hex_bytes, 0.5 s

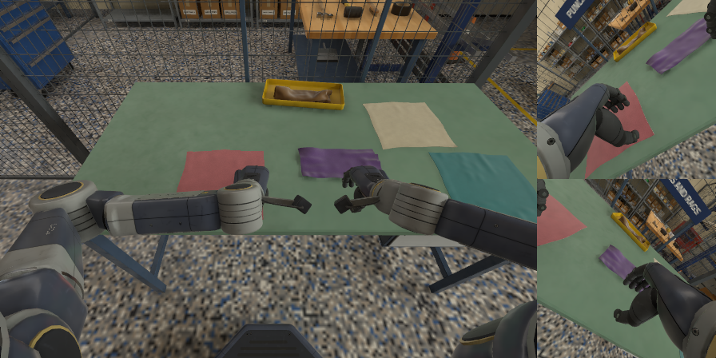R 212 506 342, 0 98 18, -7 -18 98, 53, tips 15 13 124, 21 80 126, 4 81 125, -12 81 122, -28 83 109. L -19 506 342, 1 98 18, -7 18 -98, 52, tips 15 -13 125, 21 -80 125, 4 -80 125, -13 -81 122, -28 -82 109. Base. Head 0 52. Camera 1456, 0 79 62, 100 0 0

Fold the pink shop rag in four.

7DA81081580880380072F8008008008008008008008008008008008008008008008237EA80D7F67FC80174D8008008008008008008008008008008008008008008007F98077FF800800
